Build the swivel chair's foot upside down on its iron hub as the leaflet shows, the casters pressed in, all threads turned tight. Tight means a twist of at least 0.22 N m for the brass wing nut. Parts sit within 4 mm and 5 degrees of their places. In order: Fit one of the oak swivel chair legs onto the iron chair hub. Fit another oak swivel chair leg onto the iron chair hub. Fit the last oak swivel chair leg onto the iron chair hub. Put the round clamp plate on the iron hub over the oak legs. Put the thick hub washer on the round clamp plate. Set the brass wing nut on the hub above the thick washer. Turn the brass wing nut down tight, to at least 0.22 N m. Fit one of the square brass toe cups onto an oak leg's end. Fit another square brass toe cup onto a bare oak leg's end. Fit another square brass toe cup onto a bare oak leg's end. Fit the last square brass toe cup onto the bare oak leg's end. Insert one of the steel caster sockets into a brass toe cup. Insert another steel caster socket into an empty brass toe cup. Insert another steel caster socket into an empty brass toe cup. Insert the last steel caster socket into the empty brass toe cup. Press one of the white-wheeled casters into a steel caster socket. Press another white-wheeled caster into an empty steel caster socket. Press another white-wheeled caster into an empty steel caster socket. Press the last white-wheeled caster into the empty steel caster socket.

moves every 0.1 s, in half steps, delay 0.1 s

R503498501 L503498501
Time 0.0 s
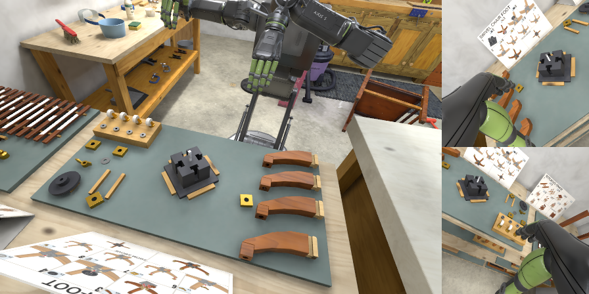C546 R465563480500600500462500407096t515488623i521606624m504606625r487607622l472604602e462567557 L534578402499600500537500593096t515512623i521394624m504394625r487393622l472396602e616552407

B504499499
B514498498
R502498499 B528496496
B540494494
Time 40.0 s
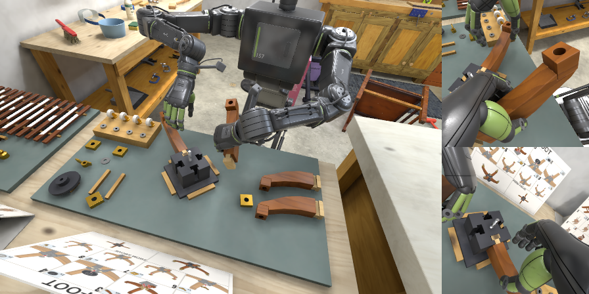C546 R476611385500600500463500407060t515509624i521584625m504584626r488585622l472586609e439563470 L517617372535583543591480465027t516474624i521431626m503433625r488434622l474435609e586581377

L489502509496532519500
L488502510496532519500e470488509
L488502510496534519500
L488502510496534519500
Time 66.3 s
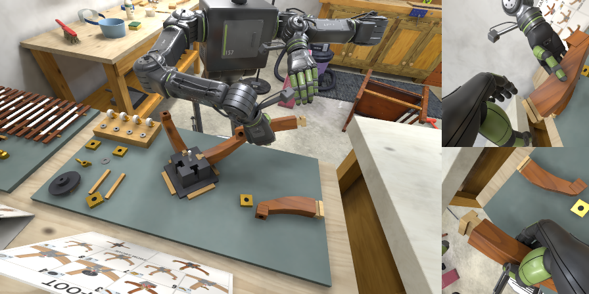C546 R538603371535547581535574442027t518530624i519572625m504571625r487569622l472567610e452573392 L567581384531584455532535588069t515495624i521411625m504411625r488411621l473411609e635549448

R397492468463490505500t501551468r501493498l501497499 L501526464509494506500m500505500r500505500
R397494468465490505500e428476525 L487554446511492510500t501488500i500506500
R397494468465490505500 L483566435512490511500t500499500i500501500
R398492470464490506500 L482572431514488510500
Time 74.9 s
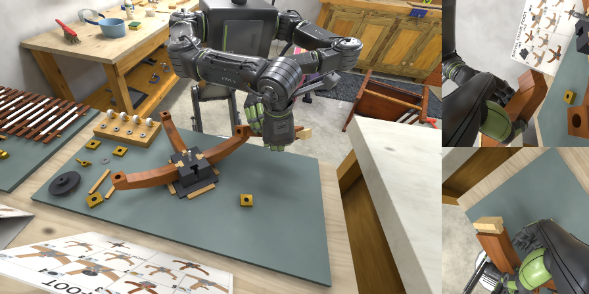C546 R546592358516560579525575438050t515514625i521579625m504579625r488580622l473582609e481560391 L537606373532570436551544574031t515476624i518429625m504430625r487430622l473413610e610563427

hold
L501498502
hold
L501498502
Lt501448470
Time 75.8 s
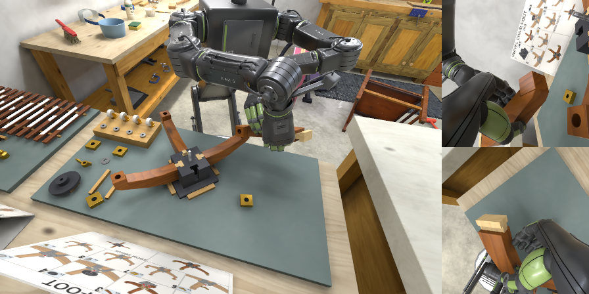C546 R546592358516560579525575438050t515514625i520579625m504579625r488580622l473582609e481560391 L538606373532570436551544574032t512477624i519430625m504430625r487429622l473413610e610564427

R496514498514522503500
R496516498517526504500 Li497529488
R499520506518526505500 Lt508445470i489523491m501518493
R503522512515522505500 Lt512445470r501511497
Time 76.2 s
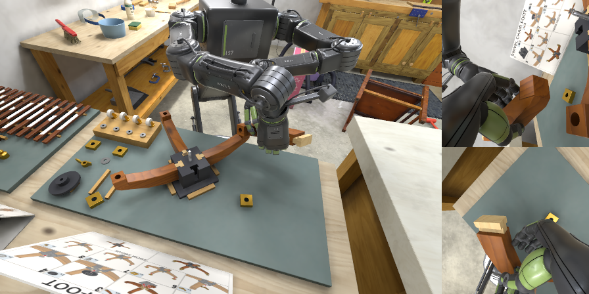C546 R546595357529552580512581443050t515514625i521579625m504579625r488580622l473582609e480563390 L538607373532570437550544575031t503477622i522433624m504431625r488428622l473413610e610564427

R509522525508514502500e479516497 Lt517446471i500527489
R516522540504506500500t500505500i500495500m500495500r500495500l500496500
R517520546i500500501 Lt515445470
R516520544t500505500i500500501m500495500r500495500l500496500 L497494499
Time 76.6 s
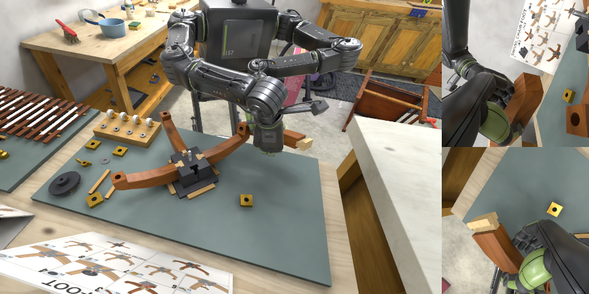C546 R548600361537549579505584446047t515516625i521579625m504578625r488578622l473580609e474566390 L538607374533571437550543575032t513479624i524431625m506433625r489433621l473413610e609564426

R514514534t499504500i500501500r500495500l500496500 L498492497496504498500i496530488m499514494r499502500
R510506522t499504500r500495500l500496500 Lt500443468m499511494r499503500
Rt500504499r500495500l500496500
Rt500505500m500502501r500495500l500496500 Lt496443469i499531487m501510496r500504499
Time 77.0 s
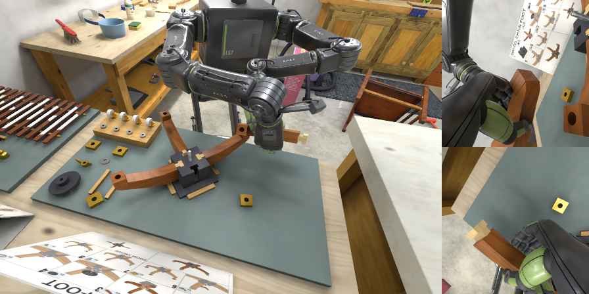C546 R549602364536549579505584446041t515521625i521579626m504575624r488572622l473575609e473567390 L538607374533571438550543575031t523479624i520430625m504436624r488439620l473413610e609564426

Rt500504500r500495500l500496500
Rt500503500r500495500l500495500
Rt500504500l500495500 Lt494445469i505532487m501511495r500500501
Rt500504500l500495500
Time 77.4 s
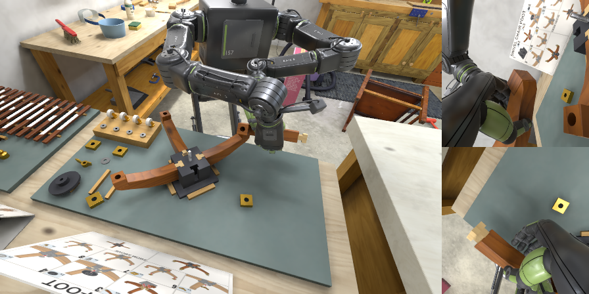C546 R549602364536549579506584446037t515526624i521579625m504577625r488571622l473570609e473567390 L537607374533571437550543575031t523478624i515430625m504435625r488441619l473413610e609564426

Rl500495500
Rt500486500m500502500r500510500l500514500 Lt494444469i498531487r500498501
Rr500512500l500514500 Li497530487r500501500
Rr499513500l500514499 Li495528488r500504498
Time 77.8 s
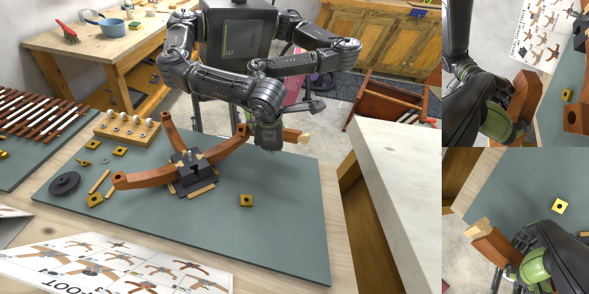C546 R549602364536549579505584446043t515522625i521581626m504579625r488574620l473573610e473568390 L538607374533571438550543575032t515480624i527432625m505434625r488435622l473413610e609564426

Rr500505500 Lt507445471i493524490r501517494
R499494498i499498500r500499500 Lt515447473m500517494r502521492
R489482479r500497500
R481472460r500497500 Lt518447473i499525490r502518493
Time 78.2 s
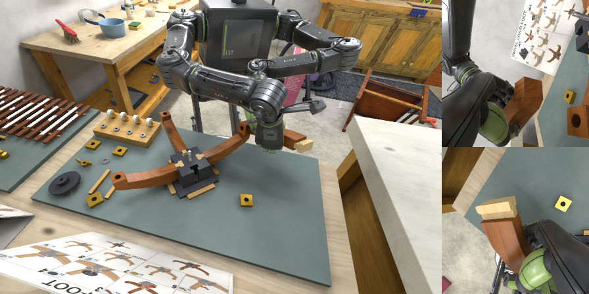C546 R549602364536548580506585447050t515514624i521580625m504579625r488582621l473582609e474567390 L537606373532570436551544574030t502477622i521433624m504431625r488428622l473413610e609563426

R478468450i500498500 Lt517446472r501515495
R481470455 Lt517445471
R489482476
Ri501500500
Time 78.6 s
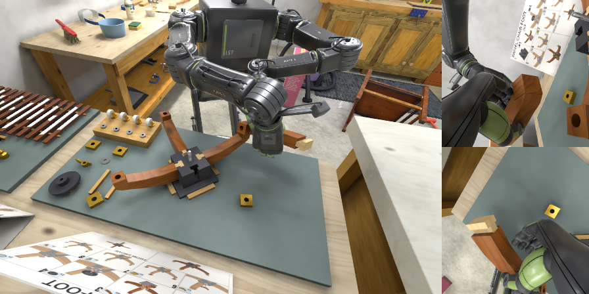C546 R545596354536547580506585447050t515514624i521578626m504579625r488580621l473582609e482562391 L537607373532570436551544574032t511479623i520432625m504432625r488433621l473413610e610563426

Li501528488m501514494r500510496
Ri500501500
hold
hold
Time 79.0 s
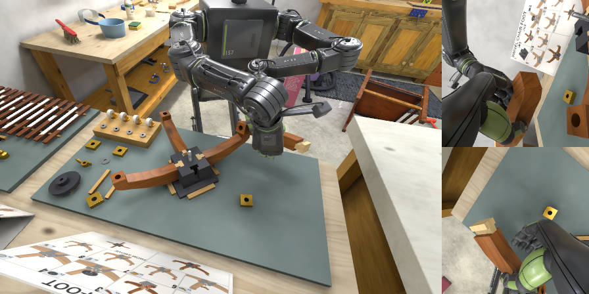C546 R545596354536548580506585447050t515514624i521579626m504579625r488580621l473582609e482562391 L537606373532570436551544574031t514478624i527432624m505432625r488434620l473413610e610563427

R498498504
R498500504
R499500506
Lt510445469i492527489m500516494
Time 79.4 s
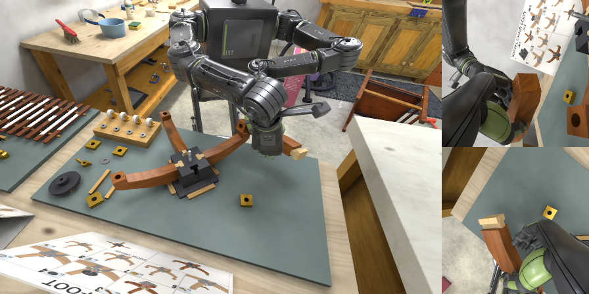C546 R545596354536548580506585447050t515514624i521579626m504579625r488580621l473582609e481562391 L537606373532570436551544574031t513478624i528433624m505431625r488434620l473413610e610563427

hold
hold
R498500504502504503500
R495506503508510505500 Li499531488r501508497
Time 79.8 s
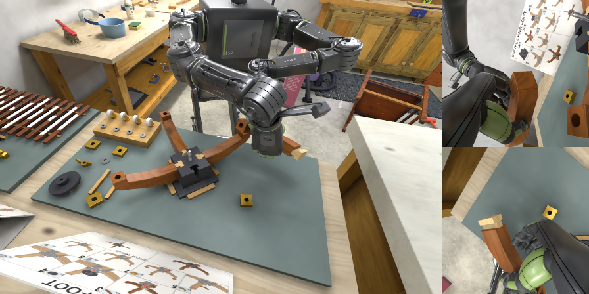C546 R545596354536548580506585447050t515514624i521579626m504579625r488580621l473582609e481562390 L537606373532570436551544574031t518477624i521430625m504431626r488436620l473413610e610563427

R493512504512518507500
R490516504515526509500 Lt503447470
R490516504518528510500
R490518504518528510500 Lt499449470r501507498
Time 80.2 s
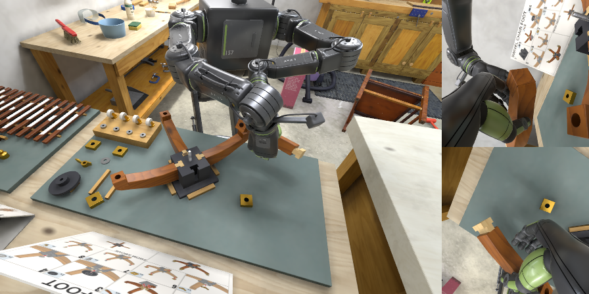C546 R543599354546542578493589456050t515514624i521579626m504579625r488580621l473582609e479565390 L537606373532570436551544574030t522475624i516429625m504432625r488438619l473413610e610563427

R493518507518528510500
R496518512518526510500 Lt498449470i504532487m501516493
R507518522513520509500
R519518533505510504500t500501500i500499500m500499500r500499500l500497500e483514499 Lt496449470r501508497
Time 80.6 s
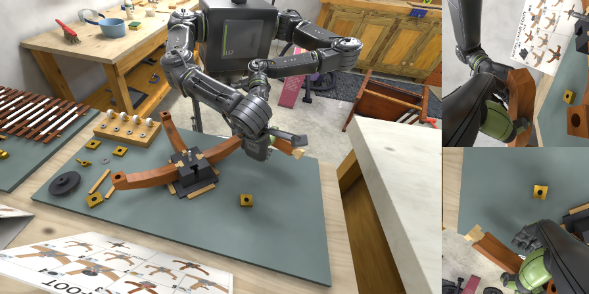C546 R543603355558536573479593471050t515514624i521579626m504579625r488580621l473582609e474569390 L537606373532570436551544574029t522475624i514430625m503432625r488438620l473413610e610563427

R526514538t500505500i500495500m500495500r500495500l500494500e488512500
R528512537500500500500l500494500e497510499
R519510526t500505500i500495500m500495500r500495500l500494500 Lt496449471
Rt500504500i500501500m500501500r500496500l500494500
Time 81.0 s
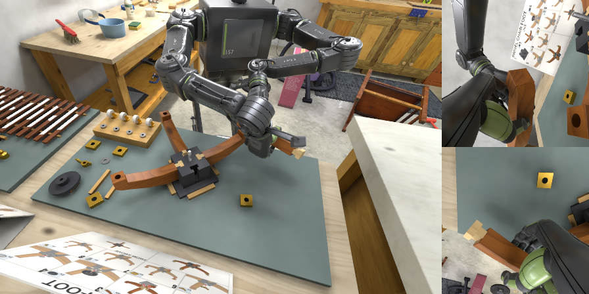C546 R548608362559536572477593472043t515518624i521576626m504576625r488576621l473576609e472572390 L538607373532570436551544574030t521475624i515430625m503432625r488438620l473413610e610564427

Rt500504500i500501500r500496500l500495500 Lt495448471i505532487
Rt500504500r500501500l500495500
Rt500504500r500501500l500495500
Rt500504500l500500501 Li499530488r500512495
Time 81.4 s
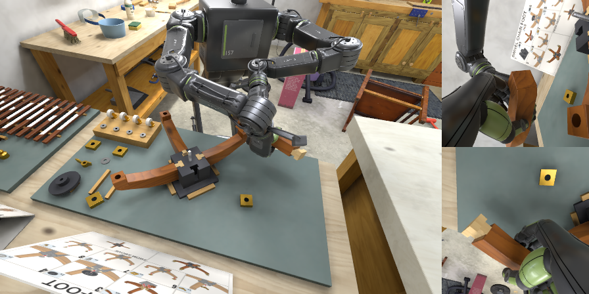C546 R549608363560536572478593472039t515523624i521577626m504577625r488574621l473571609e472572390 L537606373532570436551544574031t512477624i523431625m505430626r488433621l473413610e609563426

Rt500504500l500501500 L501498502t506447471i497526489
Rt500504500 Lt512447471i494524490m500521492r500507498
Rt500510497i500493499m500497499r500499500l500501500 Lt521449473i491519492m498524490r501500501
R500498504500500500500t500505499i500496500m500499500 Lt523450473i495522491
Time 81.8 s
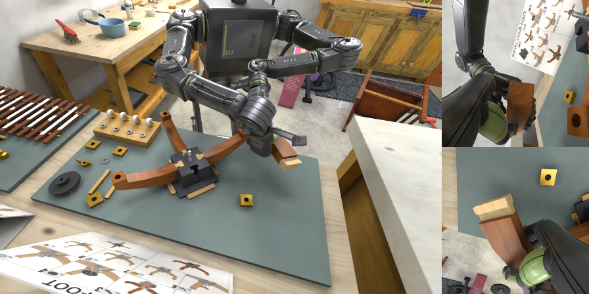C546 R549607363560535572478594473037t516525625i521578626m504577625r487575621l473571609e472572390 L538606373532570436551544574027t498473621i525436624m507427627r487439619l472413610e610564426

Rt500498500i500501500m500501500r500501500l500500501 Lt524450472i496524489r501500501
Rt500494501i500504501m500504501r500503500l500502500
Rt500492500i500506500m500506500r500506500l500504500 Lt522449471i495526489m500525489
Rt500489500i500506500r500504500l500509500 Lt523448470i493526488
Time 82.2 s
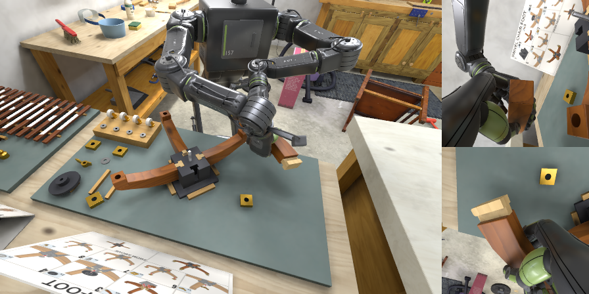C546 R549608363560535572478594473040t516524625i521579626m504578625r487576621l473573610e471572390 L537606373532570436551544574028t502474622i527435624m505427627r488439620l473413610e610564426

Rt499492500m499500500l500508500 Li491524489r500503500
Ri500502499m500498500r500501500 Lt523448469i487523489r500502500
Li489525488m497524490r500499500
R491492489i500496500 Lt520448469i492529487r500494501
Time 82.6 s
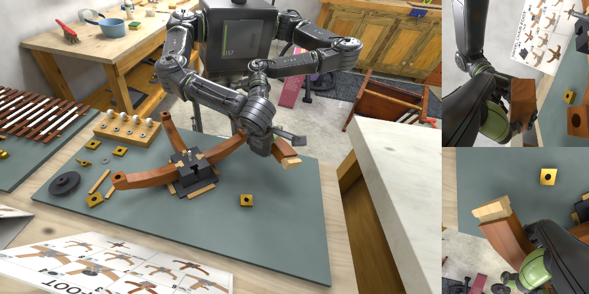C546 R549608363560535572478594473052t515515625i521584625m504580625r487580621l473582610e471572390 L537606373532570436551544574030t510475624i528433625m506428626r488441620l473413610e610563427

R475482471i500495500
R466474458 Lt504449471i502532488m502517493r500502499
R463476457 Lt496449471i498533486m502513494r500506498
R472484471 Lt494450471
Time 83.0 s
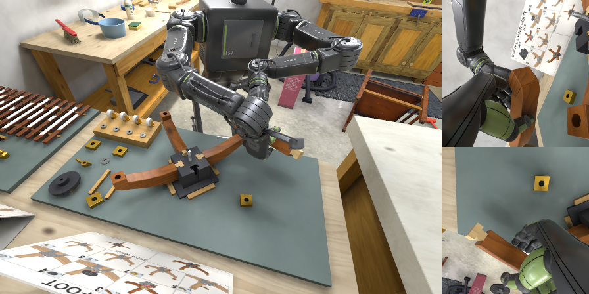C546 R543604356560535572478594473050t515514625i521580625m504579625r487580621l473582610e475568390 L537606373532570436551544574027t530474623i520430625m504434624r488438620l473413610e610563427

Lt493451471
R498496501 Lt492450471r500498501
Lm500515494r500496502
Lt493450471
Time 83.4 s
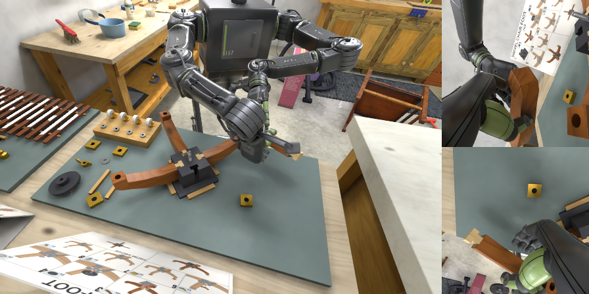C546 R541602353560535572478594473050t515514625i521579625m504579625r487580621l473582610e476567390 L537606373532570436551544574028t527474623i521429625m505432625r488441620l473413610e610563427

R503500508496498505500
R506502513493494512500 Lt496451472m501519492
R512504519488492519500
R516506525486490526500
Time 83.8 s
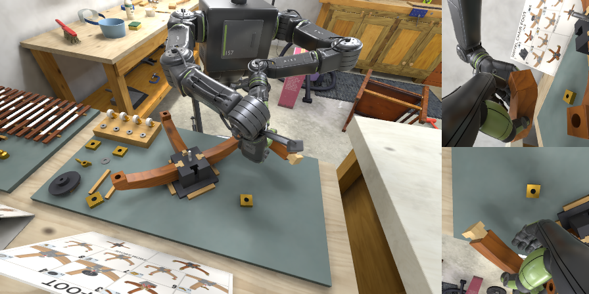C546 R541603354556541572473591469050t515514625i521579625m504579625r487580621l473582610e477566390 L537606373532570436551544574030t520474624i522429625m504429626r488438621l473413610e610563427

R519512530484488527500 Lt500451472i498533486m501522491
R519516533486490523500t500501500i500499500m500499500r500499500l500501500
R520518535491492515500t500505500i500495500m500495500r500495500l500497500
R518522536
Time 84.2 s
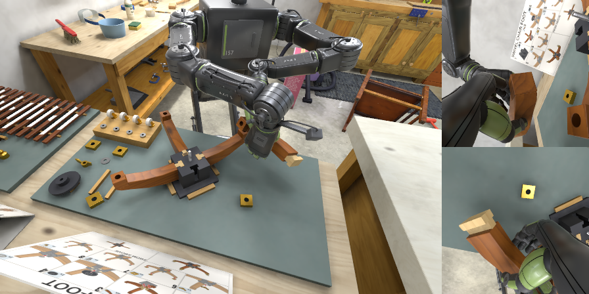C546 R545607360541557571460581458049t515515625i521579625m504579625r487579621l473582610e480565390 L538606373532570436551544574031t515474624i522429625m504427626r488438621l473413610e610563427

R513516527t500505500i500495500m500495500r500495500 Lm501524490
R503506512t500505500i500496500m500495500r500495500l500497500
Rt500504500i500496500m500495500r500495500
Rt500501500i500496500m500495500r500495500l500497500 Lt508451473m501525489
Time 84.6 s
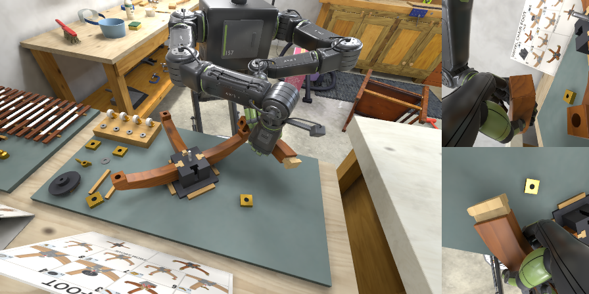C546 R547610364540558571460580457037t515521625i521573625m504572625r487572621l473578610e479566390 L537606373532570436551544574031t512473623i522430625m504427627r488438621l473413610e610563427

Rt500499499i500496500m500495500r500495500l500497500
R500498504i500501500m500495500r500495500
Rt501515497i500495499m500498499l500491500
Rt503538487i500483495m500493497
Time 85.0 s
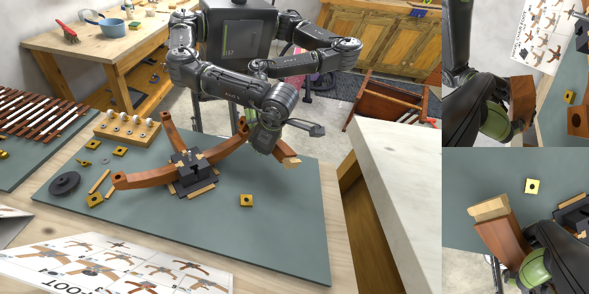C546 R547610364540558571460581457034t515520624i521570625m504567626r487567622l473575610e479566390 L538606373532570436551544574031t512474624i523430625m505427626r488438621l473413610e610563427

Rt507554473i499472490m500487494r501493498 Lt509451472
R501498502498500501500t507555469i499469488m500483493r501490497l500496499
Rt507554468i500468486m501482492l500496499 L499498503500500500500t505462484i498523493m500517494
Ri501467486m501481492l500496499 Lt500488497i499507499m500505499
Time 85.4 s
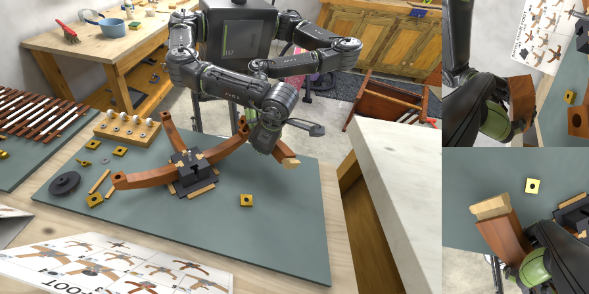C546 R547611364540558571460580456028t516525624i520570625m503568625r488566622l473568609e479566390 L538606373532570436551544574031t514474624i522430625m505427626r488438621l473413610e610564427

R499496503 Lt499501500i500499500m500498500r500499500l500499500
Lt499503499i501497500m500496500r500496500l500497499
Lt499505499i501494500m500494500r500493500l500495498
Lt501513499i500487500m500490499r500486501l500491497
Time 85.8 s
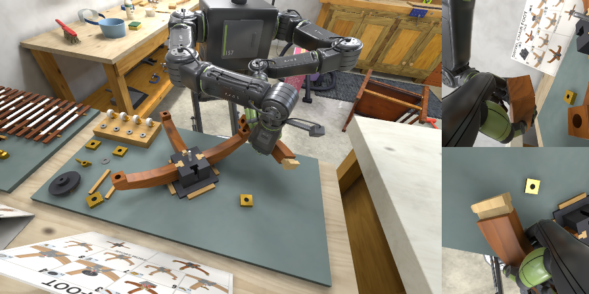C546 R547611364540558571460580456028t517526624i517570625m503567625r487566621l472566609e479567390 L538606373532570436551544574038t513478624i523427625m505425626r488436621l473412610e610564427

Lt502512500i499486500m500496499r500486501
Rt503553468i503466486l500498500 Lt502506501i498490500r500489500l499496498
L499494506t501503501i499496500m499498500r500491500l499497499
L492482517i499503500l499500500
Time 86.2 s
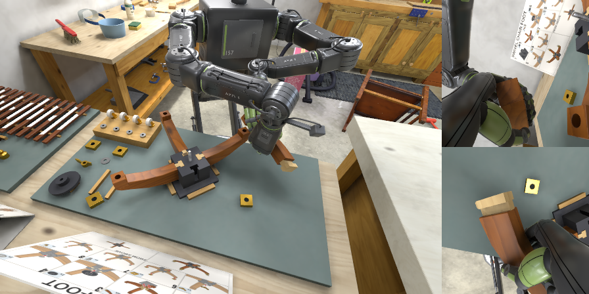C546 R547610364540559571459580456027t520526624i520570625m503566624r488563621l472563609e479566390 L537606373532570436551544574059t515489624i521413625m505419625r488420622l473407608e610563426

R501500497t500554467i499467486m501484493 L486466530t500501500l500501501
R507510481499496498500 L480452546l500506502
R510518467495490496500 L475444554l500507502e479466492
R500514469491480494500 L478450547i500502500
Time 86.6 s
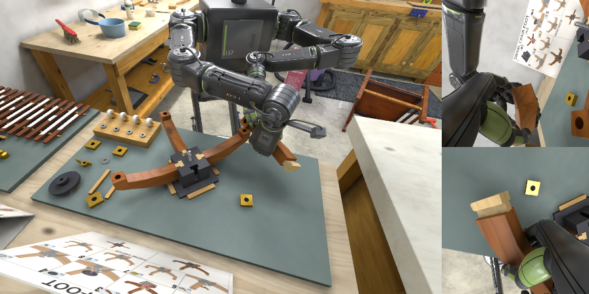C546 R548612361538559571461580455027t519526624i517569625m503566624r488564621l472563609e484567391 L534599380532570436551544574060t515490624i521415625m504416625r488416622l473412609e606559425

R488508477487470491500t500553468l500501500 L489464531501500502500l500502500
R480502484484466489500e489492498 L513486506508498505500l500498499
R478500488484464489500 L540504484515496509500l499497498
R479498490484466489500t500553468l501499500 L563516469523494514500l499496498
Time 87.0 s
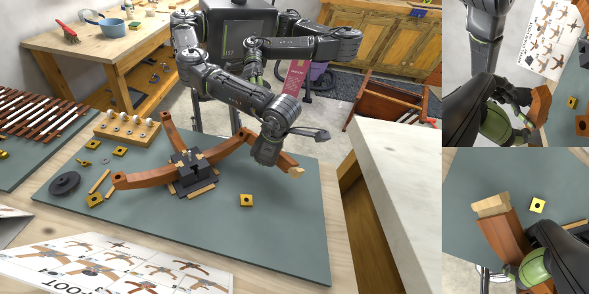C546 R545614356526563573478577441027t518526624i517569625m503567624r488564621l472564609e483566391 L534593384531573439550542576059t515490624i521417625m504416625r488416622l474418611e609557427

R480500491485466488500 L575522462528492518500l499496498
R479498492485466488500 L581522460529492519500l499496498
R479498492485466491500 L581522460528494518500l499496498e570506550
R477498491485466491500t499553468i503466486m501483493l500498500 L580522458528494518500l499496498
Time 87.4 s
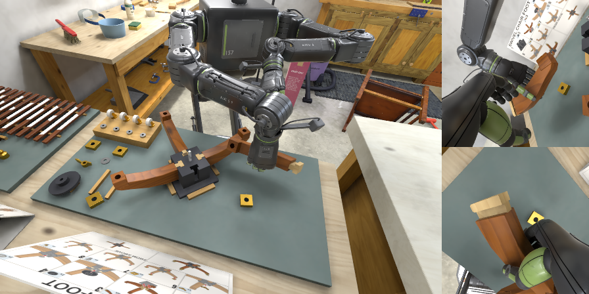C546 R540615353513569571501571430027t518526624i517569625m503567625r488564621l473564609e477567390 L550599376523587457540531586059t515490624i521417625m504416625r488416622l473418611e626560437

R476496492485466488500 L582522457529492519500l499496498
R477496493485466488500 L582524457531492518500l499496498
R476498492485466488500i501467486m502483493l500499500 L580522458528492518500
R477498491485466488500 L580522458528492518500
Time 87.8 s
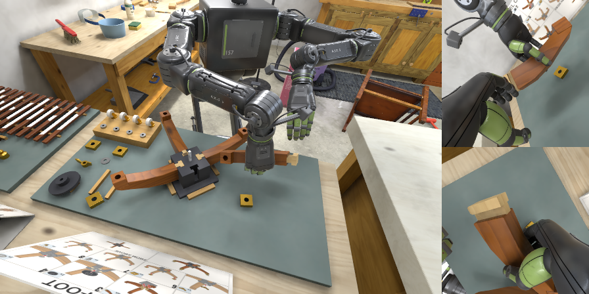C546 R534616351500576565525562426027t516525624i519569625m503567625r488565621l472565609e471567390 L567605368513597479532516593059t515490624i521417625m504416625r488416622l473417611e634562445

R477498493486466490500 L578524462528494518500l499497498
R477498493485466491500i499470487l499496499e473500503 L562518470521494515500l499497498
R476498492484464489500e474496500 L545512478515496509500l499497498
R474496493485464488500e475504502 L522504490508498505500l499496498e495500496
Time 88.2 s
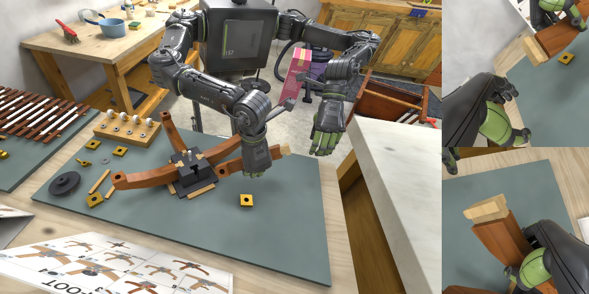C546 R529616348491583555549552430028t514525624i520568625m504567625r488566622l472567610e464567390 L582609360501600497527502596059t515490624i521417625m504416625r488416622l473418611e635563446

R475498494486466490500e476510503 Ll499496498e498500497
R476494492485466488500 L498492501l499496498
R475500494486466490500
R476498492485466488500
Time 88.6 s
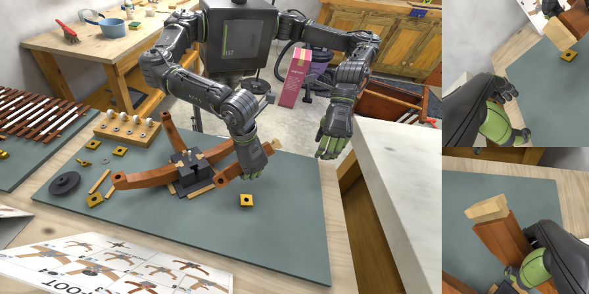C546 R524617346484589542570540441028t513525624i519568625m504567625r488566622l472566609e458569391 L584610360500600500526500596059t515490624i521417625m504416625r488416622l473417611e635563446

R477498493485466488500
R474498493486466490500
R475498494485466488500
R474498493485466488500
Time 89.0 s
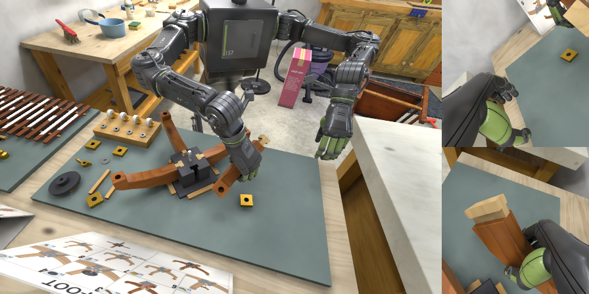C546 R518617343483594528586529457028t513525624i519568625m504567625r488566622l472566609e453572392 L584610359500600500526500596059t515490624i521417625m504416625r488416622l473417611e635563446

R474498493486466490500
R474498493485466491500
R475498494484466489500
R475498494485464488500e484504505
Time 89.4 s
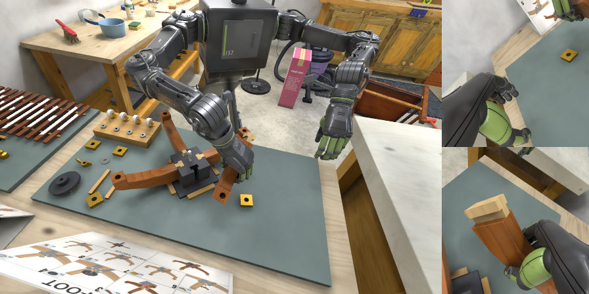C546 R513618340484598513596518478028t513525624i519568625m504567625r488566621l472566609e448574394 L584610359500600500526500596059t515490624i521417625m504416625r488416622l473417611e635563446

R474498493486464490500
R473498491486466490500
R474500493485466488500
R474500493485466488500t504554468m500484494l501496499
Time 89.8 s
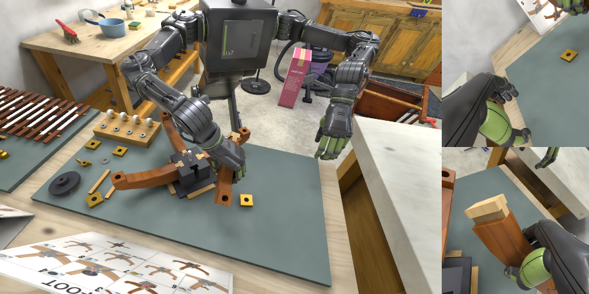C546 R508618338491600500600509503028t513525624i519568625m504567625r488566621l472566609e445576395 L583610359500600500526500596059t515490624i521417625m504416625r488416622l473417611e635563446

R472500494485466491500
R474498493485464491500
R474498493486464490500
R475498494486466490500
